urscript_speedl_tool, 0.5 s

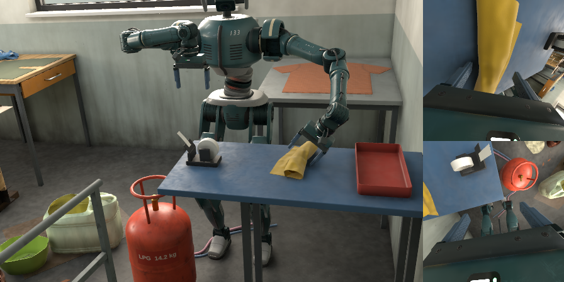R -108 502 1690, 0 100 0, -94 0 33, 110. L 280 725 1482, -52 82 25, -73 -58 36, 90. Base. Camera 769, -3 40 92, 100 7 0

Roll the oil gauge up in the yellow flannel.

speedl(in_tool([0.000, 0.000, 0.000, 0.00, 0.00, 0.00]), a=5) # right
rq_move(0) # right
speedl(in_tool([0.001, -0.006, 0.028, 0.00, 0.00, 0.00]), a=5) # left
rq_move(150) # left
set_base([0.000, 0.000, 0.000])
